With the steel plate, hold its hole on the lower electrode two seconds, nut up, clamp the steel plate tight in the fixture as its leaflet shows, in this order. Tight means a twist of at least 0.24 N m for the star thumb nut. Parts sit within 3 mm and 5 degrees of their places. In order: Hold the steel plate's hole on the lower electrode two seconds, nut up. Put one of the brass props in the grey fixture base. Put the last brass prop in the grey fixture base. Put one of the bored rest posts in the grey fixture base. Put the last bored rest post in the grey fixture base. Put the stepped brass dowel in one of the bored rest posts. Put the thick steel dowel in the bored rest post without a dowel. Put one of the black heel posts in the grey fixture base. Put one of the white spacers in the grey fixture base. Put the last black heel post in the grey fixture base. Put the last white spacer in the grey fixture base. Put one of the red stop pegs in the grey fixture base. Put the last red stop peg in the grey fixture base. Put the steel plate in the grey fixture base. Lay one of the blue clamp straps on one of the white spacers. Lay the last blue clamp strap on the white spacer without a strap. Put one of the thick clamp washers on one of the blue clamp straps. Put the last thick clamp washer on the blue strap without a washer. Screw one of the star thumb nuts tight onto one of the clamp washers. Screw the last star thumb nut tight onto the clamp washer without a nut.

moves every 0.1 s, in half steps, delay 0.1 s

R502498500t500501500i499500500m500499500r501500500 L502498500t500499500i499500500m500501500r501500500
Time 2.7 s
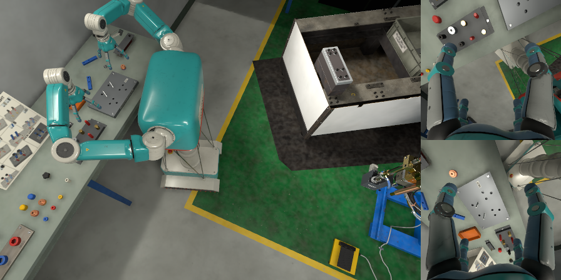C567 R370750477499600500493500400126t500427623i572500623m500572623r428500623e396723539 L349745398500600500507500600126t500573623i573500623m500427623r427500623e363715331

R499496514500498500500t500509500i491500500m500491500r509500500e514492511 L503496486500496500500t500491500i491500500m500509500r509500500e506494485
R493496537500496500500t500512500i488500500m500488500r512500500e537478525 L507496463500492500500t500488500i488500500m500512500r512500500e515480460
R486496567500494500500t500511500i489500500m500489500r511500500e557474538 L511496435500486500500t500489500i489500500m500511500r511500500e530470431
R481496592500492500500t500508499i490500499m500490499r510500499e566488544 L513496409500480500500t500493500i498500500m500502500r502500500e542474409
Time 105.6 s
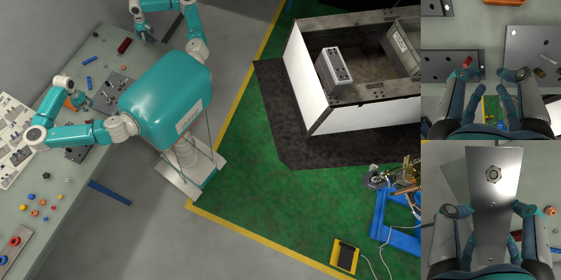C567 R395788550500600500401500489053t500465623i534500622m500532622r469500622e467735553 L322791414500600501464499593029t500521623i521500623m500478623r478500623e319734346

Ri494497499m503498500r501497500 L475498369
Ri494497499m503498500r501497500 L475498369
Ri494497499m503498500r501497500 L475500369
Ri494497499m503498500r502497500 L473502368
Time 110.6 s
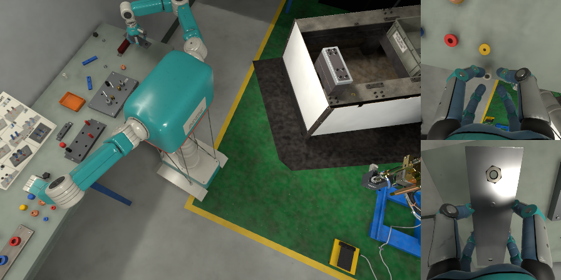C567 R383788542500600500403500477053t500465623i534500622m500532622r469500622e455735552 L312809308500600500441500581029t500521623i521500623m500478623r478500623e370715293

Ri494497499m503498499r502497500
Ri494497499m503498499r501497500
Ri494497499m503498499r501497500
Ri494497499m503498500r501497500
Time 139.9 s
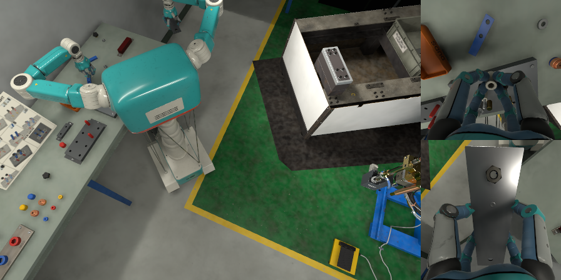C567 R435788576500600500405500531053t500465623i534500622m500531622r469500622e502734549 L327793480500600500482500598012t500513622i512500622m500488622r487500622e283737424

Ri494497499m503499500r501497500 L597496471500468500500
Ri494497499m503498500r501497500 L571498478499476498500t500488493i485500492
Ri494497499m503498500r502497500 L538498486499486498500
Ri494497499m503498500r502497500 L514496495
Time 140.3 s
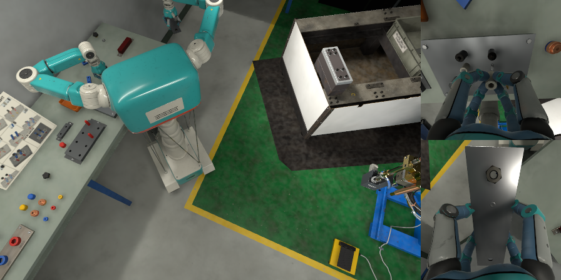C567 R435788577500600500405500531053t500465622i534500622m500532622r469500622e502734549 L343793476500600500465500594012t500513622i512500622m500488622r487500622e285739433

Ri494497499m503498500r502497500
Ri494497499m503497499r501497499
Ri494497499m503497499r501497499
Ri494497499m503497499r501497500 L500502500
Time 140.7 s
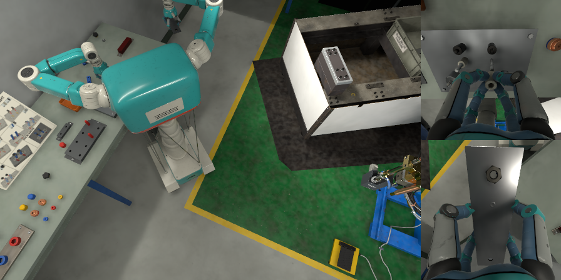C567 R435788576500600500405500531053t500465622i534500622m500531622r469500622e502734549 L343793476500600500465500594012t500513622i513500622m500488622r487500622e285739433

Ri494497499m503498500r501497500 L500506500
Ri494497499m503499500r501497500 L502508500
Ri494497499m503499500r502497500 L502508500
Ri494497499m503498500r502497500 L502506500
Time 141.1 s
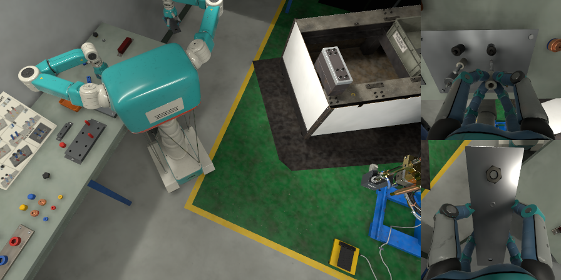C567 R435788576500600500405500531053t500465623i534500622m500532622r469500622e502734549 L344795476500600500465500594012t500513622i513500622m500488622r487500622e285740434

Ri494497499m503498500r502497500 L502506499t500487493m500519489r515500492
Ri494497499m503498500r501497500 L500506498
Ri494497499m503497499r501497499 L500504498
Ri494497499m503497499r501497499 L500504498
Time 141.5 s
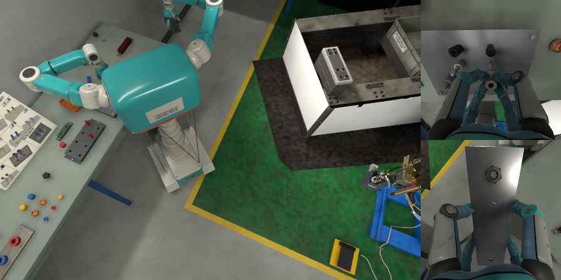C567 R435788576500600500405500531053t500465622i534500622m500532623r469500622e502734549 L343798476500600500465500594012t500513622i513500622m500488622r487500622e286741434

Ri494497499m503497499r502497500 L500504498
Ri494497499m503498500r501497500 L502504499
Ri494497499m503499500r501497500
Ri494497499m503499500r502497500 L500498498
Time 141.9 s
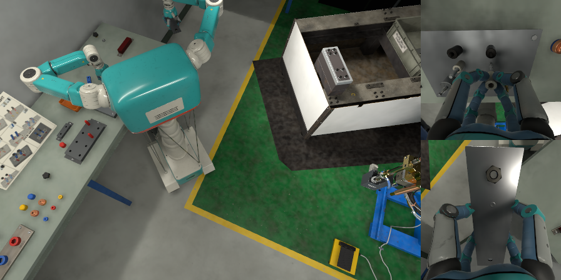C567 R435788576500600500405500531053t500465622i534500622m500532622r469500622e502734549 L344799476500600500465500594012t500513622i513500622m500488622r487500622e286742434

Ri494497499m503498500r502497500
Ri494497499m503498500r502497500
Ri494497499m503498500r501497500 L500500498
Ri494497499m503497499r501497499 L502510499
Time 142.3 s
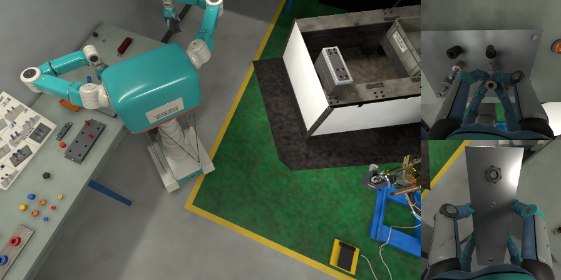C567 R435788576500600500405500531053t500465622i534500622m500532623r469500622e502734549 L343799476500600500465500594012t500513622i513500622m500488622r487500622e286742434

Ri494497499m503497499r501497499 L502524499
Ri494497499m503497499r501497500 L500534498
Ri494497499m503498500r501497500 L500538498
Ri494497499m503499500r501497500 L502534499
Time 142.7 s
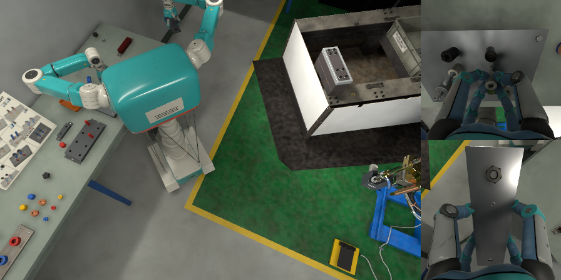C567 R435788576500600500405500531053t500465623i534500622m500531622r469500622e502734549 L343806476500600500465500594012t500513622i513500622m500488622r487500622e286747434

Ri494497499m503499500r502497500 L502524499
Ri494497499m503498500r502497500 L500516498
Ri494497499m503498500r502497500 L500508498
Ri494497499m503498500r501497500 Lt500487492i486500492m500519488r514500492
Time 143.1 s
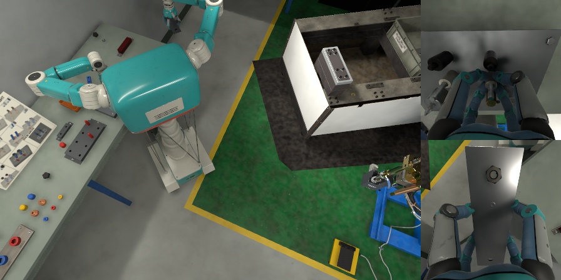C567 R435788576500600500405500531053t500465622i534500622m500532622r469500622e502734549 L343811476500600500465500594012t500513622i513500622m500488622r487500622e286750434

Ri494497499m503497499r501497499 L502498499
Ri494497499m503497499r501497499
Ri494497499m503497499r501497500
Ri494497499m503498500r501497500 Lt500491496i491500496m500513493r509500496
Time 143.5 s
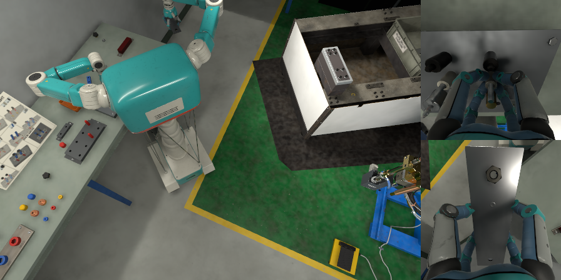C567 R435788576500600500405500531053t500465623i534500622m500531622r469500622e502734549 L344812476500600500465500594012t500513622i513500622m500488622r487500622e286750434

Ri494497499m503499500r501497500 Lt500498499i498500499m500503499r502500499
Ri494497499m503499500r502497500 Lt500501500i501500500m500499500r499500500
Ri494497499m503498500r502497500 Lt500502500i502500500m500498500r498500500
Ri494497499m503498500r502497500 L500498498t500503500i503500500m500497500r497500500
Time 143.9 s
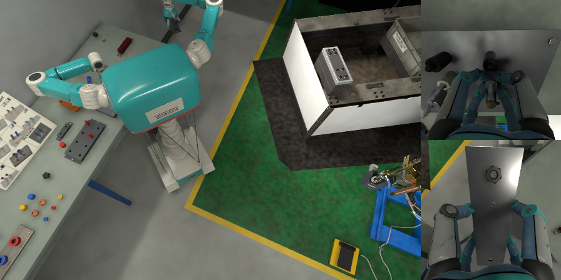C567 R435788576500600500405500531053t500465622i534500622m500532622r469500622e502734549 L344812476500600500465500594015t500515623i514500623m500486623r486500622e286750434

Ri494497499m503498500r501497500 Lt500505500i505500500m500494500r495500500
Ri494497499m503497499r501497500 Lt500505500i506500500m500494500r495500500
Ri494497499m503497499r501497500 Lm500495500r495500500
Ri494497499m503498499r502497499 Lr497500501
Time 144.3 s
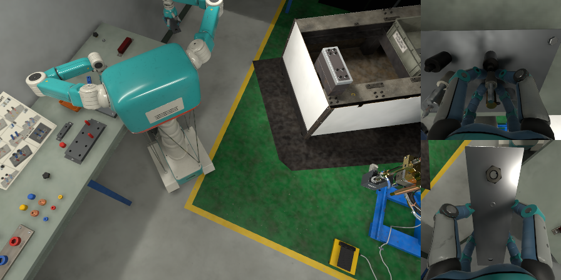C567 R435788576500600500405500531053t500465622i534500622m500532622r469500622e502734549 L344812476500600500465500594025t500520623i519500623m500481623r481500622e286750434

Ri494497499m503498500r502497500 Lt500501500r498500501
Ri494497499m503498500r502497500
Ri494497499m503498500r501497500 L500494498
Ri494497499m503498500r501497500
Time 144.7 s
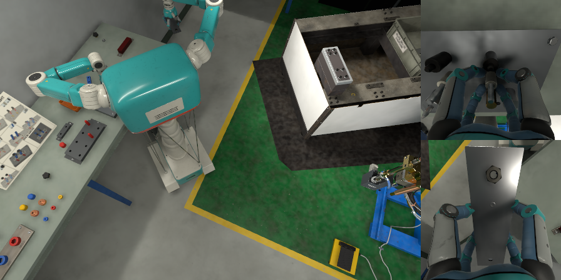C567 R435788576500600500405500531053t500465622i534500622m500532622r469500622e502734549 L344812476500600500465500594028t500521623i521500623m500479623r479500623e286750434

Ri494497499m503498499r501497499 L500494498
Ri494497499m503498499r502497499 L500488498m500499500
Ri494497499m503498499r502497499 L500474498
Ri494497499m503498500r501497500 L500462500500504500500i499500500m500501500r502500500
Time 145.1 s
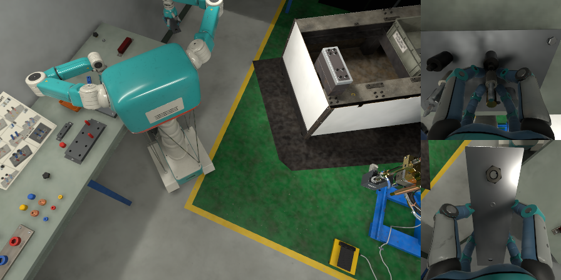C567 R435788576500600500405500531053t500465622i534500622m500532622r469500622e502734549 L343809476500600500465500594029t500521623i521500623m500478623r479500623e286749433

Ri494497499m503498500r501497500 L500452502502520500500t500496499i494500498m500507498r507500498
Ri494497499m503498500r501497500 L498446510502538500500t500499500i499500500m500501500r502500500
Ri494497499m503498500r501497500 L490444526500556500500t500500501i501500501r499500501
Ri494497499m503498500r501497500 L479450546500568502500r497500501
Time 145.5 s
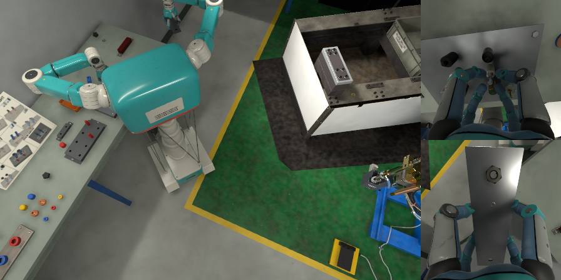C567 R435788576500600500405500531053t500465622i534500622m500532622r469500622e502734549 L343800478500600500485500599024t500519622i519500622m500482622r482500622e286742435

Ri494497499m503498500r501497500 L473472563500572500500e507480522
Ri494497499m503498500r501497500 L472498565500570500500
Ri494497499m503498500r502497500 L478518550502560500500
Ri494497499m503498500r502497500 L487526530502544500500
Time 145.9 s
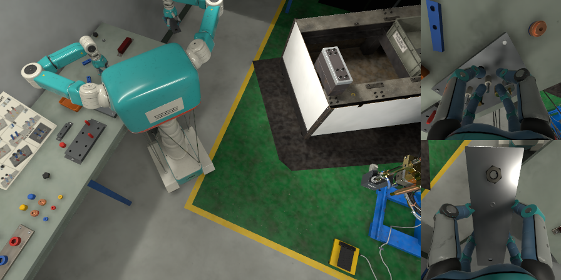C567 R435788577500600500405500531053t500465622i534500622m500532622r469500622e502734549 L337796491500600500536500593027t500521623i521500623m500480623r480500623e288741440

Ri494497499m503498500r502497500 L495514511502524500500
Ri494497499m503497499r501497499
Ri494497499m503497499r501497499
Ri494497499m503497499r501497500
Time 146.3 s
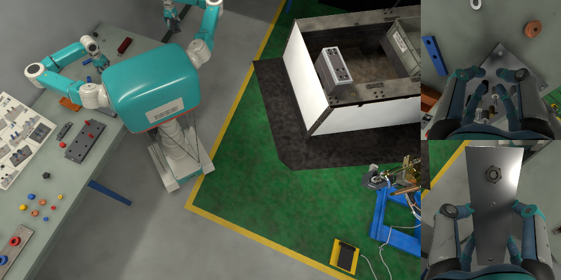C567 R436788576500600500405500531053t500465622i534500622m500532622r469500622e502734549 L336800494500600500550500587027t500521623i521500623m500480623r480500623e288742440

Ri494497499m503498500r501497500 L500498498 B500500501
Ri494497499m503499500r501497500 B501500507
Ri494497499m503499500r502497500 B501500516
Ri494497499m503498500r502497500 B502500529
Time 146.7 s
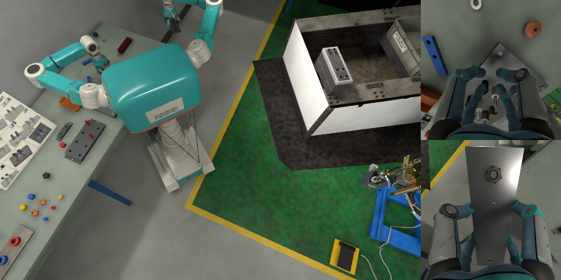C567 R434788577500600500405500530053t500465623i534500622m500532622r469500622e500734550 L335800494500600500549500587027t500521623i521500623m500480623r480500623e288742438

R499494496i494497499m503498500r502497500 L501496494 B503501539
Ri494497499m503498500r501497500 B503503546
R498498501i494497499m503497500r501497500 B504504553
Ri494497499m503497499r501497499 B505506560
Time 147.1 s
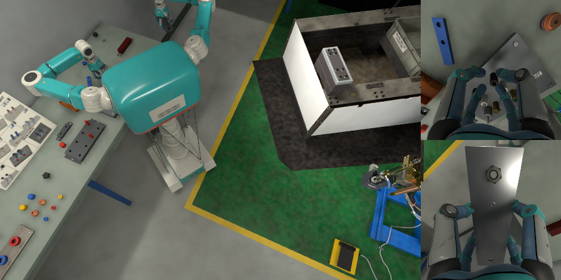C567 R416788578500600500402500518053t500465622i534500622m500532623r469500622e483734562 L329800483500600500538500593027t500521623i521500623m500480623r480500623e289742421

Ri494497499m503497499r502497499 B505508562
Ri494497499m503498499r502497500 B506510565
R499496498i494497499m503498500r501497500 L499496498 B506513566
Ri494497499m503498500r501497500 B505516564
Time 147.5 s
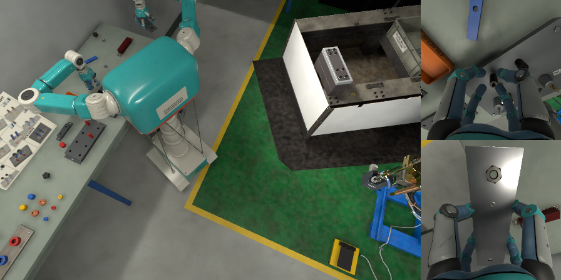C567 R379788576500600500400500492053t500465622i534500622m500532622r469500622e451734576 L319800461500600500513500599027t500521623i521500623m500480623r480500623e295742393

Ri494497499m503498500r501497500 B504519562
Ri494497499m503498500r501497500 B503522560
Ri494497499m503498500r501497500 L500498500 B503525557
Ri494497499m503498500r502497500 B503528554
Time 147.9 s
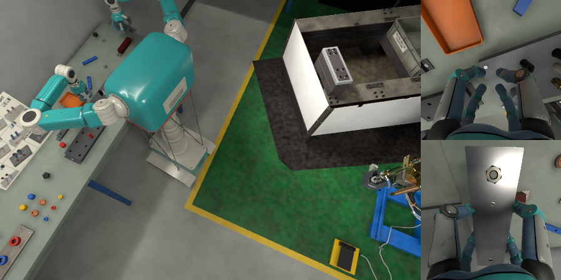C567 R349788567500600500404500471053t500465622i534500622m500532623r469500622e415734582 L315800442500600500492500600027t500521623i521500623m500480623r480500623e308742368

Ri494497499m503497499r502497499 B502531547
Ri494497499m503497499r502497499 B502533540
Ri494497499m503497499r501497500 B502536536
Ri494497499m503498500r501497500 B502538527
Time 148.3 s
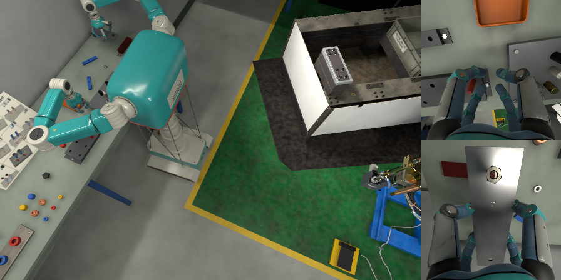C567 R324788553500600500412500453053t500465622i534500622m500531622r469500622e388734582 L314800424499600500472500596027t500521623i521500623m500480623r480500623e321742352

Ri494497499m503498500r501497500 B502540525
R506494501i494497499m503498500r502497500 B502541525
Ri494497499m503498500r502497500 B503542520
R504496499i494497499m503498500r502497500 B503542518
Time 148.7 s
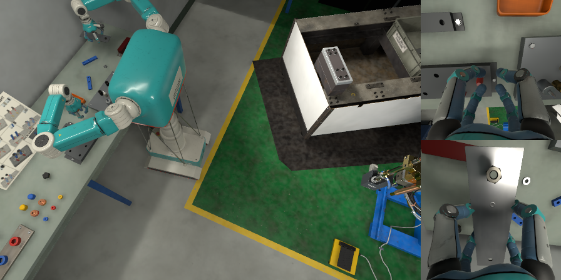C567 R318788549500600500415500448053t500465622i534500622m500532623r469500622e381734581 L315800419500600500467500594027t500521623i521500623m500480623r480500623e326742347

Ri494497499m503498499r501497499 L500498500
Ri494497499m503497499r501497500
Ri494497499m503497499r501497500
Ri494497499m503498500r501497500
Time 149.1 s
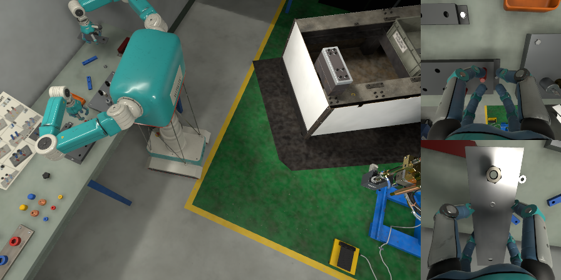C567 R315788546500600500416500445053t500465622i534500622m500531622r469500622e378734580 L316800416500600500464500593027t500521623i521500623m500480623r480500623e328742345

R504496501i494497499m503498500r502497500
Ri494497499m503498500r502497500
Ri494497499m503498500r502497500
Ri494497499m503498499r502497499
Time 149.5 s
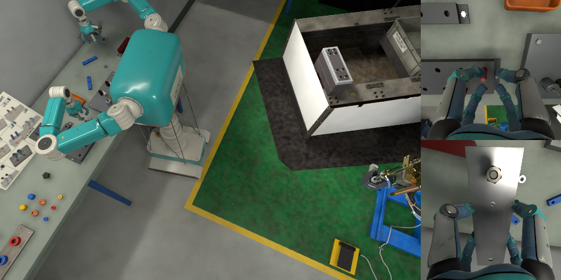C567 R315788546500600500416500445053t500465622i534500622m500532622r469500622e378734580 L316800416500600500464500593027t500521623i521500623m500480623r480500623e328742345

Ri494497499m503498499r502497499
Ri494497499m503498499r501497499 L502498499t500498500i498500500m500501501r501500500 B500500500
Ri494497499m503498500r501497500 L507500487t500496498i495500498m500504499r505500498
Ri494497499m503498500r501497500 L516502469t500499500i498500500m500501500r501500500
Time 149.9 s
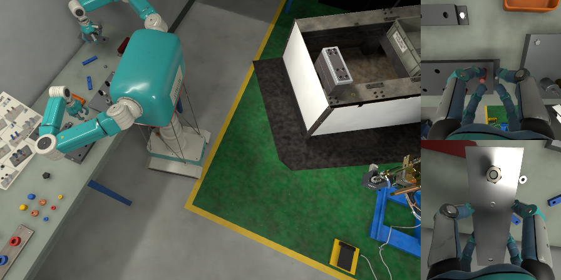C567 R314788544500600500417500444053t500466622i534500622m500532622r469500622e377734580 L318800414500600500462500593026t500520623i520500623m500480623r480500623e331742343

R504496507500502500500i494497499m503498500r501497500 L511504478
R504500507i494497499m503498500r501497500 L505506487499502498500i501500501r499500501
R506496501i494497499m503498500r501497500 L506510491
R501494494i494497499m503498500r501497500 L506520491500500500500
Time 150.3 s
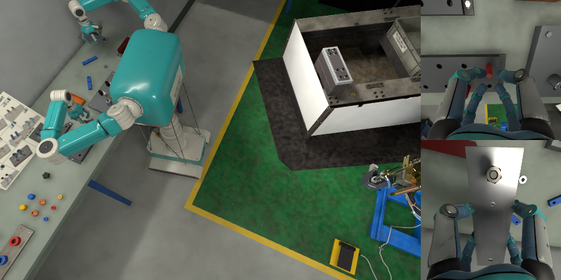C567 R316788546500600500416500446053t500466622i534500622m500532622r469500622e379734581 L318802412500600499465501594025t500519623i519500623m500481623r481500623e331743341

Ri494497499m503498500r502497500 L503528495
R497498497i494497499m503498500r502497500 L502528499500498500500
Ri494497499m503498500r502497500 L502518500
Ri494497499m503497499r501497499 L502508499t500497500i497500500m500502501r503500500
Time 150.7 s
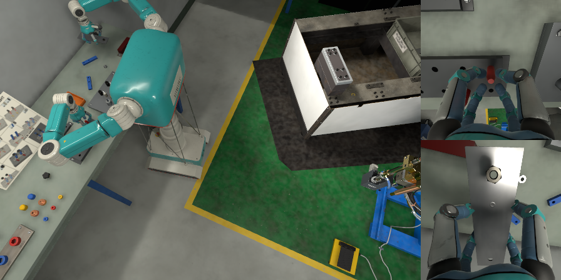C567 R315788546500600500416500446053t500466622i534500622m500532623r469500622e378734580 L318808411500600500464501593025t500519623i519500623m500481623r481500623e331746341

Ri494497499m503497499r501497499 L502504499t500494500i495500500m500504501r505500500
Ri494497499m503497499r501497500 Li494500500m500505500r505500500
Ri494497499m503498500r501497500 Lt500494500i494500500m500506500r506500500
Ri494497499m503499500r501497500 Lt500498499i497500499m500504499r503500499
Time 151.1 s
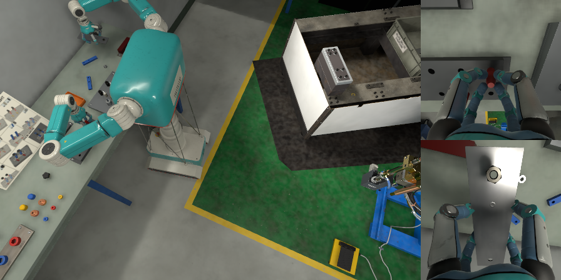C567 R315788546500600500416500446053t500466622i534500622m500531622r469500622e378734580 L318809411500600499464501593015t500513624i514500624m500485624r486500624e331747341

Ri494497499m503499500r502497500 Lt500494496i491500495m500510495r509500495
Ri494497499m503498500r502497500 Lt500489494i485500491m500516491r516500491
Ri494497499m503498500r502497500 Lt500487493i481500489m500519489r519500489
Ri494497499m503498500r501497500 L502480500
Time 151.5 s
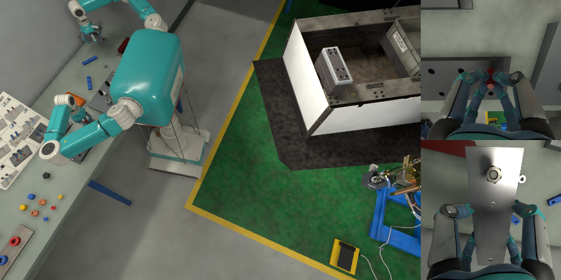C567 R315788546500600500416500446053t500466622i534500622m500532622r469500622e378734580 L318809411500600500464501593010t500511622i512500622m500488623r488500622e331747341

Ri494497499m503497499r501497499 L504458501
Ri494497499m503497499r501497499 L515436516500490500500
Ri494497499m503497499r501497500 L529424535500478500500
Ri494497499m503498500r501497500 L549432563500472500500
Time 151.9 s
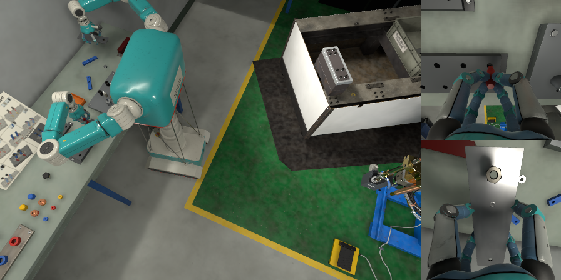C567 R315788546500600500416500446053t500466622i534500622m500531622r469500622e378734580 L321797415500600500457500590010t500511622i512500622m500488622r488500622e329741343

Ri494497499m503499500r501497500 L567450583500468500500
Ri494497499m503499500r502497500 L576470596498466500500
Ri494497499m503498500r502497500 L580482599498466500500e464494619
Ri494497499m503498500r502497500 L579490601500466500500e475494626
